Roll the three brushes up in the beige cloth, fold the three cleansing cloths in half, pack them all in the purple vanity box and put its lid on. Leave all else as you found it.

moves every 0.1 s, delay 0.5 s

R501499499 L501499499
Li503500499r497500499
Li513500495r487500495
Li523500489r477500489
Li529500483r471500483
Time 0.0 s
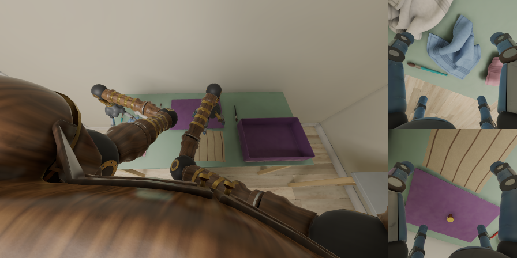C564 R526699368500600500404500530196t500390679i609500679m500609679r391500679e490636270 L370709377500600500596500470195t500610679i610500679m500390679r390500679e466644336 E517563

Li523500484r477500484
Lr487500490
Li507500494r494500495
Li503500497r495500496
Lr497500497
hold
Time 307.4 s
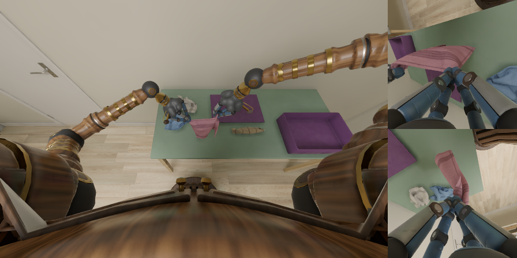C563 R535660358461592501412463469003t500493682i510500684m499515683r492503683e640536318 L490674358561578490434544439000t500510683i509500683m497493682r488503681e366627300 E500562

hold
hold
hold
Lm503538475
hold
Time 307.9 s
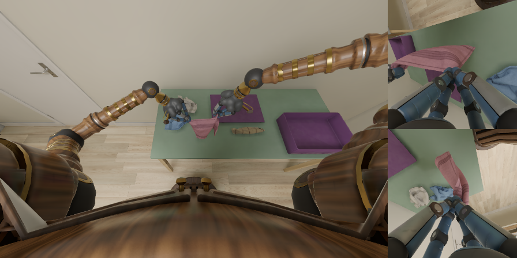C563 R535660358461592501412463469003t500493682i510500684m499515683r492503683e640536318 L490674358561578490434544439000t500510683i509500683m497493682r488503681e366627300 E500562

hold
hold
hold
hold
hold
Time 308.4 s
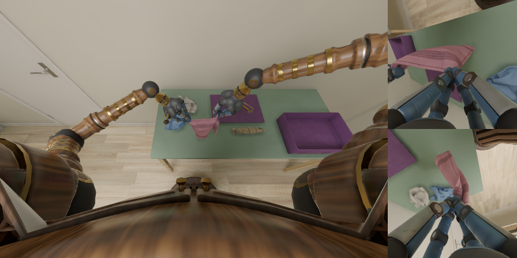C563 R535660358461592501412463469003t500493682i510500684m499515683r492503683e640536318 L490673358561578490434544439000t500510683i508500683m497494682r488504681e366627300 E500562

hold
hold
hold
hold
R502501499496507499500 L500497499501499503500
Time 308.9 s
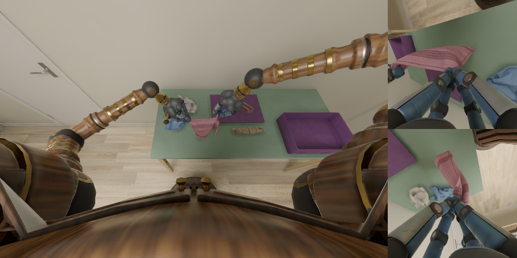C563 R535660358461592501412463469003t500493682i510500684m499515683r492503683e640536318 L490674358561578490434544439000t500510683i508500683m497494682r488504681e366627300 E500562

R503503499493514498500 L500495499502497506500
R504504499493516498500 L501494499501497507500
R504504498494516498500e498503503 L502494499501497507500
R504503498495517498500e501509501 L502494499501497507500
R503503498495517497500e501508502 L503494498500498507500
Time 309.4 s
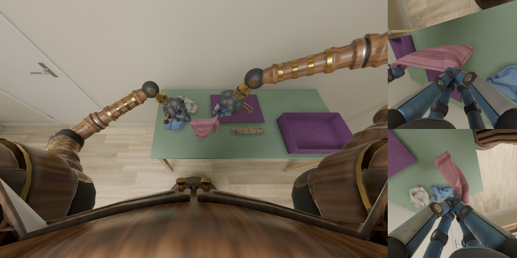C563 R535660358461592501412463470003t500493682i510500684m499515683r492503683e640536318 L490673358561579490434543439000t500510683i508500683m497494682r488504681e366627300 E500562

R503504499494517497500 L503495498500498507500
R503504499494517498500e494498506 L503495499501497507500e506486519
R503504499495517498500 L503495499501497507500
R502503499495517498500 L503495498500498506500
R502503498494517498500 L504495498500498506500
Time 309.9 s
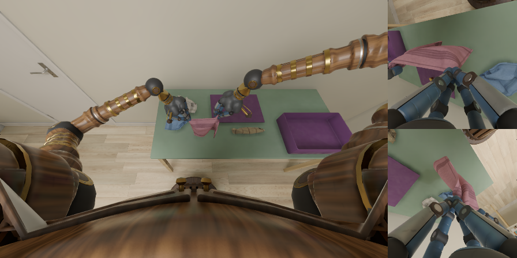C563 R538662358465594501406465503003t500493682i510500684m499515683r492504682e639537318 L490671359551586495432536436000t500510683i508500683m497494682r488504681e367622306 E500562

R503503498495516498500e501508502 L504495499501498506500
R502503499495515498500e504516501 L504496499501498506500
R502503499495514498500 L503497498500498506500
R502502499496513498500 L503497498500498505500
R500501499496512498500 L502497498501498505500
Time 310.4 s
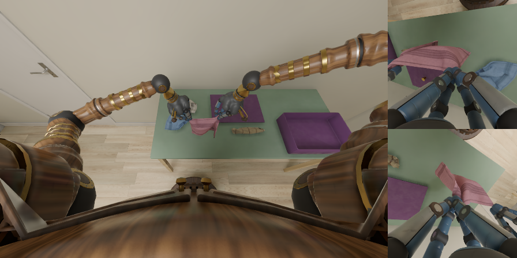C563 R540665358469595501412471537003t500493682i510500684m500516683r493504682e637536320 L492669358540592497431527433000t500510683i508500683m497494682r488504681e370615315 E500562

R499500498497511498500 L501498498501498504500
R499500498497509499500 L500499498500499503500
R500499498498505499500 L500499499
R500499499 L500499499500500501500
hold
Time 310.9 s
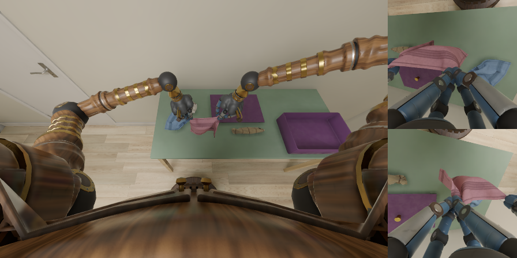C563 R541667358473596501424478562003t500493682i510500684m500516683r493504682e637539320 L493667358530595499432521430000t500510683i508500683m497494682r488504681e374611322 E500562

hold
hold
hold
R498499499
hold
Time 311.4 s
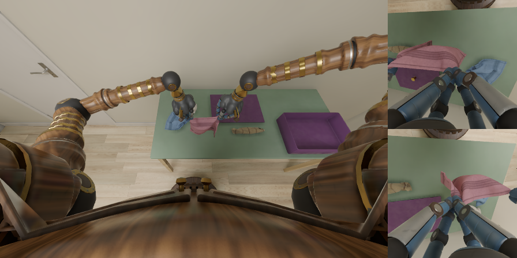C563 R541667358475597500431482570003t500493682i510500684m500516683r493504682e637539322 L494667358526597500432518429000t500510683i508500683m497494682r488504681e377609325 E500562

R499499499
hold
hold
hold
hold
hold
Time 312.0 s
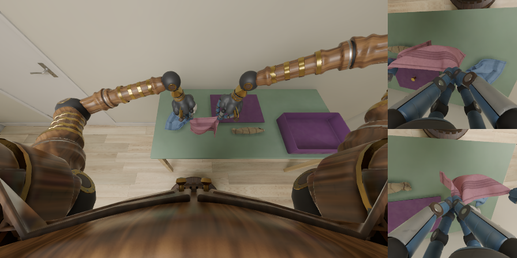C563 R541667358475597500431482570003t500493682i510500684m500516683r493504682e636539322 L494667358526597500432518429000t500510683i508500683m497494682r488504681e377609325 E500562

hold
hold
hold
hold
hold
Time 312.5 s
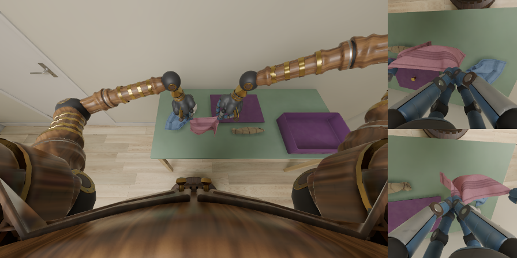C563 R541667358475597500431482570003t500493682i510500684m500516683r493504682e636539322 L494667358526597500432518429000t500510683i508500683m497494682r488504681e377609325 E500562

hold
hold
hold
hold
hold
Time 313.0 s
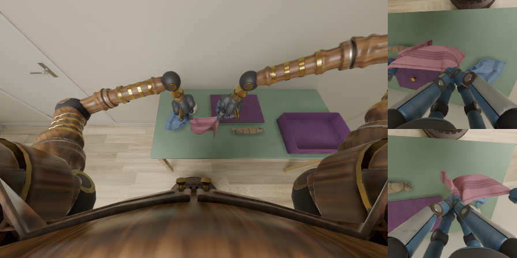C563 R541667358475597500431482570003t500493682i510500684m500516683r493504682e636539322 L494667358526597500432518429000t500510683i508500683m497494682r488504681e377609325 E500562

hold
R500500498500501504500 L500497499500500499500
R500501499500501508500 L500494499500500498500
R500502499500500510500 L501489498500500497500
R500503499500500511500 L502485498500500497500
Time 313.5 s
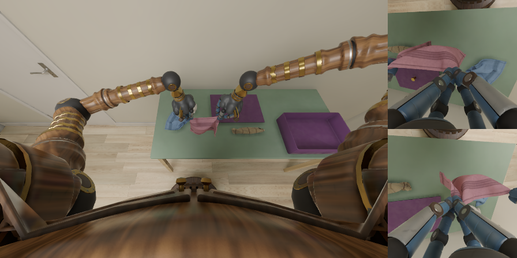C563 R541667358475597500431482570003t500493682i510500684m500516683r493504682e636539322 L494667358526597500432518429000t500510683i508500683m497494682r488504681e377609325 E500562

R499505498500500513500 L502482499500500497500
R499505499500500514500e524536476 L502481499500500497500
R498505499500500514500 L502479499500500496500
R497505499500500514500 L501479499500500496500
R497506498500500515500 L500481499500500496500e496494501
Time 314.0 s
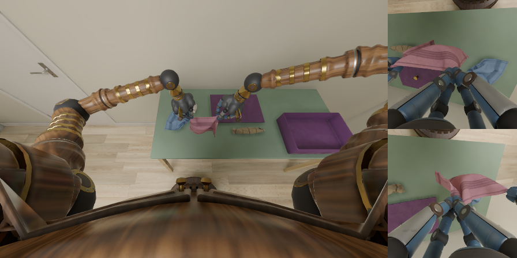C563 R540667358464593500434474570003t500493682i510500684m500516683r493504682e642544317 L494664358529596500432520429000t500510683i508500683m497494682r488504681e376609324 E500562

R497505499501501514500 L500482499500500496500
R495505499500501514500 L501483499500500496500
R492504499500500514500 L500484499500500496500
R489505498500500515500e498551478 L500484499500500496500
R487505499500500515500e494551479 L499484499500500495500
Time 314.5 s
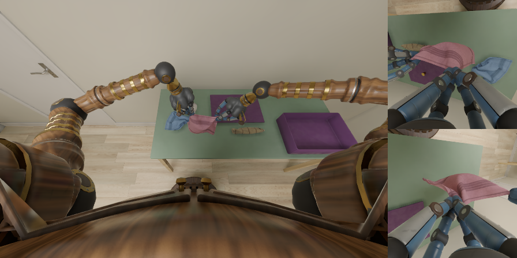C563 R539671358441581499442459570003t500493682i510500684m500516683r493504682e654564304 L496654358535594500434525429000t500510683i508500683m497494682r488504681e375607324 E500562

R486505499500500514500 L499485499500500495500
R485504499500500514500 L499485499500500496500
R486504498500500514500 L499486498500500496500
R488504498500501513500 L499488499500500496500
R490503499500501511500 L500491499500500497500
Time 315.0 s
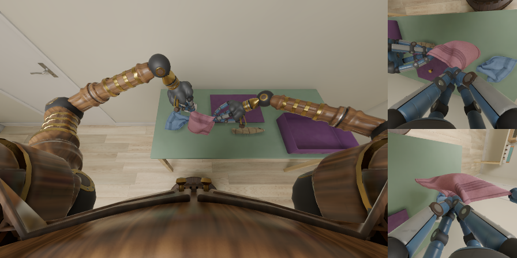C563 R535673358421562499456445571003t500493682i510500684m500516683r493504682e658591289 L496644359542591500436530429000t500510683i508500683m497494682r488504681e372605324 E500562

R493502499500500509500i459500474m500461473r538496475 L500495498500500497500
Rt500518488i469500482m500468479r528496483e492513498
R499500499500500502500t500509493i483500490m500480489r514496491 L499499499
Rt500496497i500500495m500495495r497496496
Rt500501497i497501495m500490495r500496497
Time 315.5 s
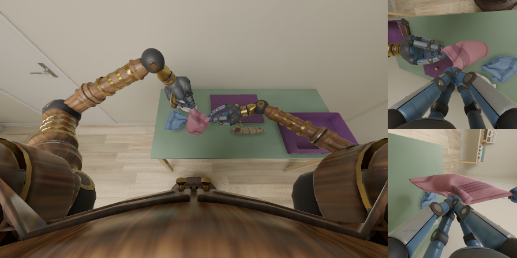C563 R527674358408540500472435571003t500493682i510500684m500516683r493504682e652617277 L497637359548588500438534429000t500510683i508500683m497494682r488504681e370606321 E500562

Rt500497498i501502492m500496495r495496494
Rt500500499i498502494m500494496r499498497
R499500499500500501500t500495499i503503493m500500495r495499498
R500501499i501503495m500499496r498500500
Rt500490499i506503496m500505497r494500500
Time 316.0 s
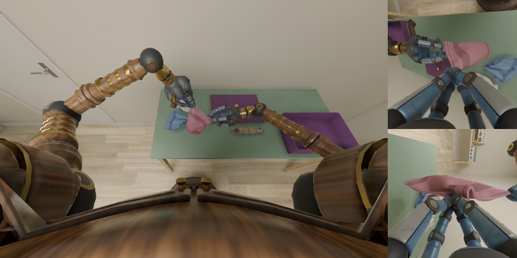C563 R526675358406534500476433571006t500490680i513498683m500515682r490502681e648624274 L497636359550587500439535429000t500510683i508500683m497494682r488504681e370607320 E500562

Rt500494500i505503500r496500501
R499500498501500501500t500492500i511502501m501511500r491500501
R500500498i506500504m500508503
R500500499500500501500t500492500i509498504m500511503r489500500
R500501499t500496500i503498503m500505502r494500500
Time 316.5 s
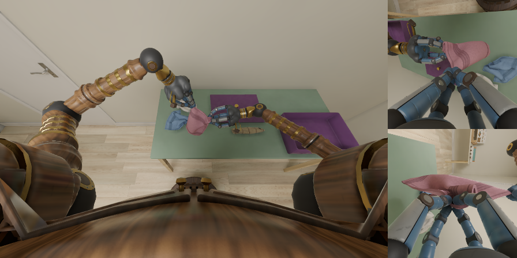C563 R527675358405533500477433571010t500485679i516500675m500514677r485500678e648625274 L497636359550587500439535429000t500510683i508500683m497494682r488504681e370607320 E500562

R501503499500500502500t500493501i506499502m500508501r492500500
R502505499500500504500t500497500i503500501m500503500r497500500
R504508499500500504500t500494500i506500500m500507500r494500500e492512497
R506511499500500504500t500498500i502500500m500502500r498500500e492512497
R507513499500500505500t500494500i506500500m500506500r494500500e489514496
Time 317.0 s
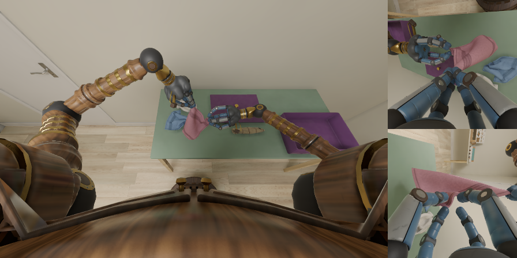C563 R527675358405531500478433570034t500473678i527501678m500526678r474500679e647626273 L497636359550587500439535429000t500510683i508500683m497494682r488504681e370607320 E500562

R508515499500500505500t500498500i503500500m500503500r497500500e487516496
R508516499500500505500t500494500i506500500m500506500r493500500e488515497
R507516499500500505500r495500500
R507516499500500504500
R507517499500500503500i502500500
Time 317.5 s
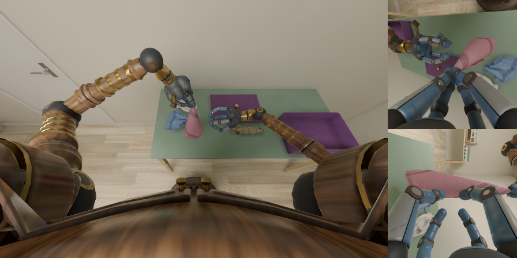C563 R529680358403524500482431571047t500467679i533500679m500533679r467500679e644631270 L497636359550587500439535429000t500510683i508500683m497494682r488504681e370607321 E500562

R508519499500500502500m500501500
R508520499500500503500e489509505
R508519499500500503500
R507517499500500502500
R505513499500500502500
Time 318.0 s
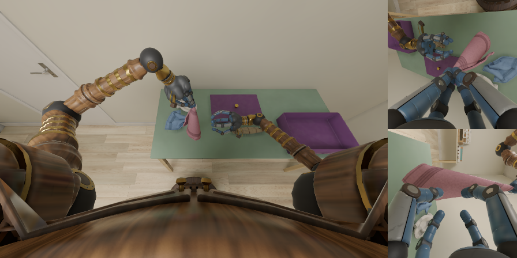C563 R534688358401515500489430571059t500460679i539500679m500539679r460500679e638639267 L497636359550587500439535429000t500510683i508500683m497494682r488504681e370607321 E500562

R502508499
R501503499500500501500
hold
hold
hold
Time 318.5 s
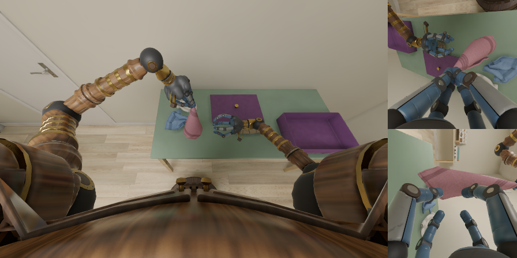C563 R538699358400510500493430571060t500460679i540500679m500540679r460500679e632645267 L497636359550587500439535429000t500510683i508500683m497494682r488504681e370607321 E500562

hold
hold
hold
hold
hold
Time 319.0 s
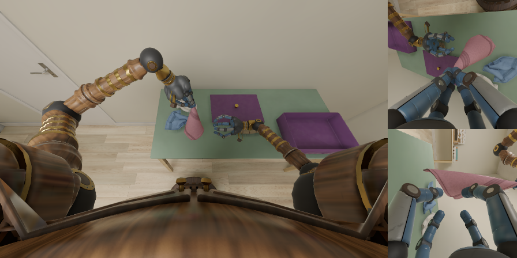C563 R539700358400508500494429571060t500460679i540500679m500540679r460500679e630646268 L497636359550587500439535429000t500510683i508500683m497494682r488504681e370607321 E500562

hold
hold
hold
hold
hold
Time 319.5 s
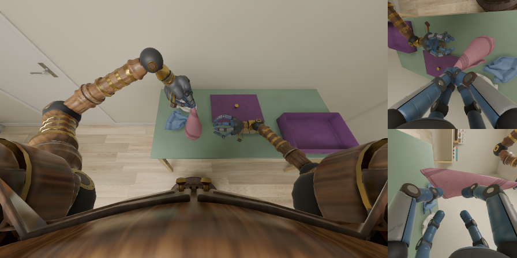C563 R539700358400508500494429571060t500460679i540500679m500540679r460500679e630646268 L497636359550587500439535429000t500510683i508500683m497494682r488504681e370607321 E500562

hold
hold
hold
hold
hold
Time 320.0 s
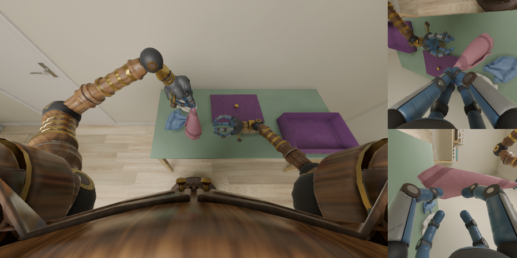C563 R539700358400508500494429571060t500460679i540500679m500540679r460500679e630646268 L497636359550587500439535429000t500510683i508500683m497494682r488504681e370607321 E500562

hold
hold
hold
hold
hold
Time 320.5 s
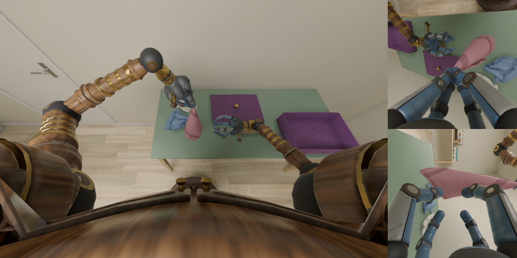C563 R539700358400508500494429571060t500460679i540500679m500540679r460500679e630646268 L497636359550587500439535429000t500510683i508500683m497494682r488504681e370607321 E500562

hold
hold
hold
hold
hold
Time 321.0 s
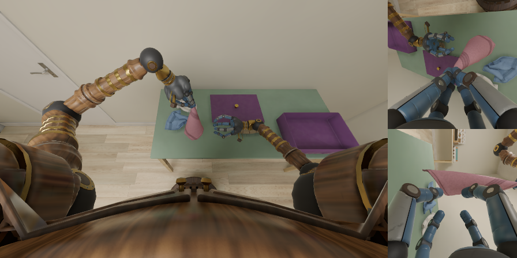C563 R539700358400508500494429571060t500460679i540500679m500540679r460500679e630646268 L497636359550587500439535429000t500510683i508500683m497494682r488504681e370607321 E500562

hold
hold
hold
hold
hold
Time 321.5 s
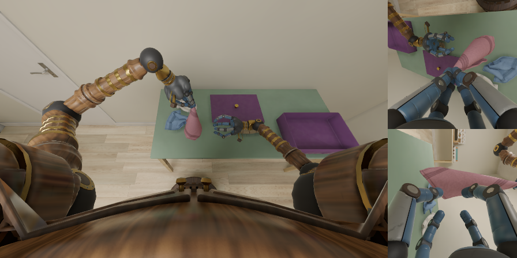C563 R539700358400508500494429571060t500460679i540500679m500540679r460500679e630646268 L497636359550587500439535429000t500510683i508500683m497494682r488504681e370607321 E500562

hold
hold
hold
hold
hold
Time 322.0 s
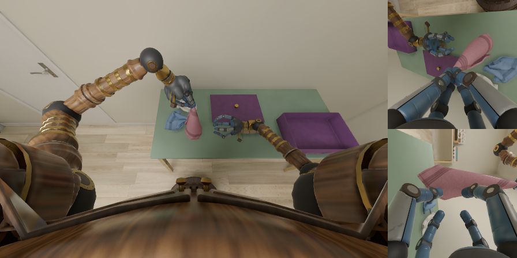C563 R539700358400508500494429571060t500460679i540500679m500540679r460500679e630646268 L497636359550587500439535429000t500510683i508500683m497494682r488504681e370607321 E500562

hold
hold
hold
hold
hold
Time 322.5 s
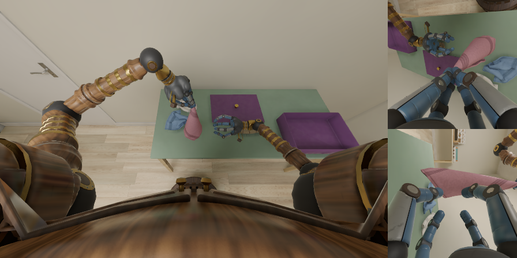C563 R539700358400508500494429571060t500460679i540500679m500540679r460500679e630646268 L497636359550587500439535429000t500510683i508500683m497494682r488504681e370607321 E500562

hold
hold
hold
hold
hold
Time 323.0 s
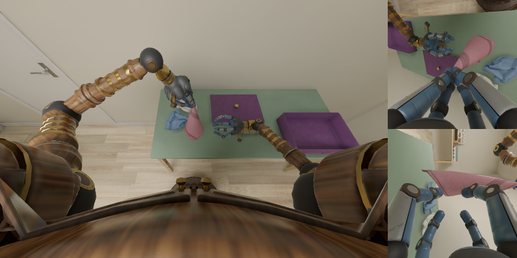C563 R539700358400508500494429571060t500460679i540500679m500540679r460500679e630646268 L497636359550587500439535429000t500510683i508500683m497494682r488504681e370607321 E500562

hold
hold
hold
hold
hold
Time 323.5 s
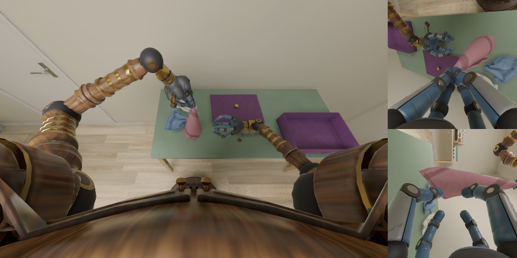C563 R539700358400508500494429571060t500460679i540500679m500540679r460500679e630646268 L497636359550587500439535429000t500510683i508500683m497494682r488504681e370607321 E500562

hold
hold
hold
hold
hold
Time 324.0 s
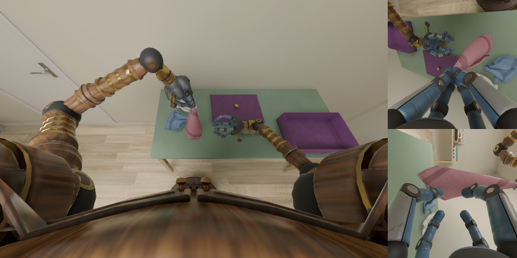C563 R539700358400508500494429571060t500460679i540500679m500540679r460500679e630646268 L497636359550587500439535429000t500510683i508500683m497494682r488504681e370607321 E500562

hold
hold
L499499499502504500500
L499499499504507500500
L499499499505509500500
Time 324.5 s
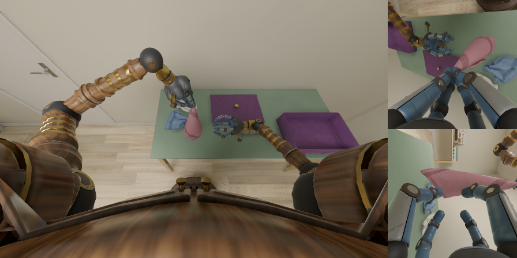C563 R539700358400508500494429571060t500460679i540500679m500540679r460500679e630646268 L497636359550587500439535429000t500510683i508500683m497494682r488504681e370607321 E500562

L499499498506510500500
L500499498506511500500e499495502
L500500499507511500500
L499500499507512500500
L499499498508513500500
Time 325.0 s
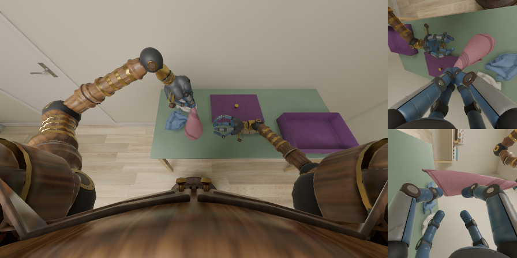C563 R539700358400508500494429571060t500460679i540500679m500540679r460500679e630646268 L497636359550587500434538435000t500510683i508500683m497494682r488504681e370607321 E500562

L499499499508514500500
L499499499508514500500
L499499499508514500500
L499499498509515500500
L500499498509516500500e499495502
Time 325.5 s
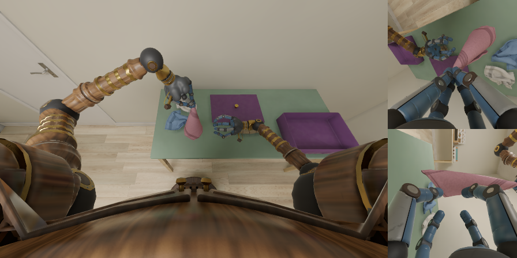C563 R539700358400508500494429571060t500460679i540500679m500540679r460500679e630646268 L497636359550587500422545456000t500510683i508500683m497494682r488504681e369605321 E500562

L500499499509515500500
L499499499509515500500
L499500499509516500500
L499499499509516500500
L499499498509515500500
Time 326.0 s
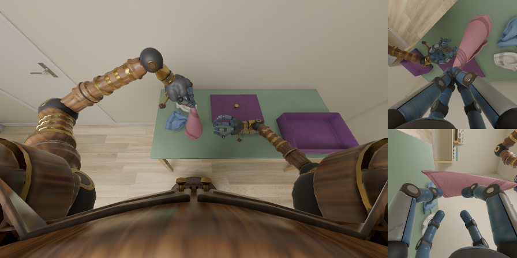C563 R539700358400508500494430571060t500460679i540500679m500540679r460500679e630646268 L497636359550587500414550487000t500510683i508500683m496494682r488504681e369604321 E500562

L499499498509515500500e498496501
L499499498509515500500
L500499499508514500500
L500500499508514500500
L499500499508513500500
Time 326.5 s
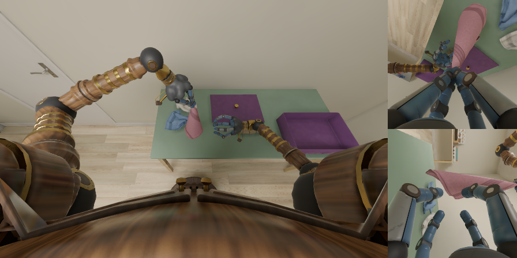C563 R539700358400508500494430571060t500460679i540500679m500540679r460500679e630646268 L497636359550587500415549521000t500510683i508499683m496494682r488504681e368602322 E500562

L499499499508513500500
L499499498508514500500
L499499498508514500500e499496501
L499499499508514500500
L499499499508514500500
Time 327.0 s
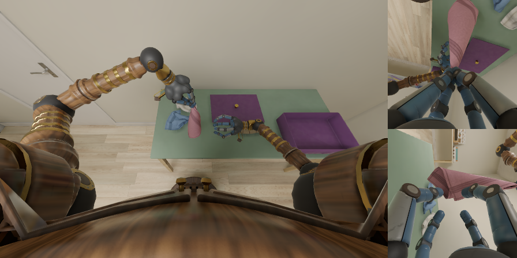C563 R539700358400508500494430571060t500460679i540500679m500540679r460500679e630646268 L497636359550587500425543551000t500510683i508499683m496494682r488505681e368600322 E500562

L500500499509514499500
L500499499509514499500
L499499498508515500500
L499499498508515500500e500494502
L500499499509514500500
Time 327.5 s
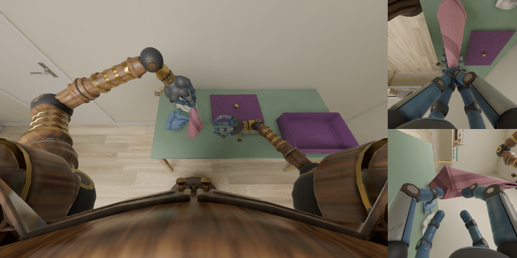C563 R539700358400508500494429571060t500460679i540500679m500540679r460500679e630646268 L497636359550587500442533574000t500510683i508499683m496494682r488505681e367599322 E500562

L499499499509514500500
L499500499508514500500
L499499499507513500500
L499499498507512500500
L499499498507512500500
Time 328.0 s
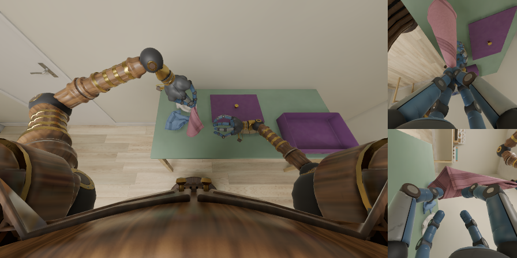C563 R539700358400508500494429571060t500460679i540500679m500540679r460500679e630646268 L497636359550586500465520592000t500510683i508499683m496494682r488505681e367598322 E500562

L500499499507512500500
L500499499507511500500
L499500499506510500500
L499500498506509500500
L499499498505508500500e499496501
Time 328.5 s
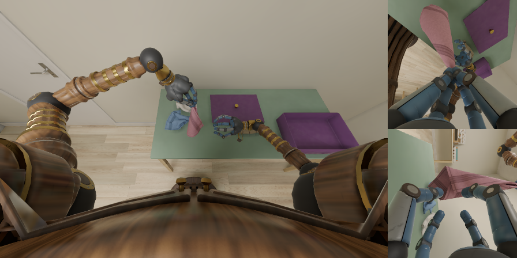C563 R539700358400508500494430571060t500460679i540500679m500540679r460500679e630646268 L497636359550587500489506599000t500510683i508499683m496494682r488505681e366597322 E500562

L499499499504507500500
L500499499502505500500
L500499498501502499500
hold
hold
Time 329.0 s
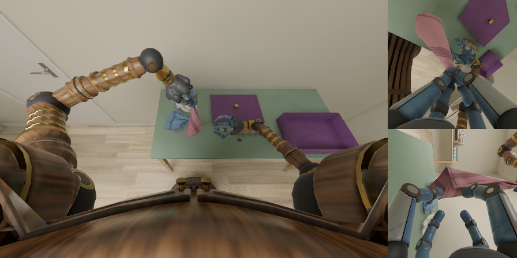C563 R539700358400508500494430571060t500460679i540500679m500540679r460500679e630646268 L497636359550587500509494599000t500510683i508499683m496494682r488505681e366596322 E500562

hold
hold
hold
hold
hold
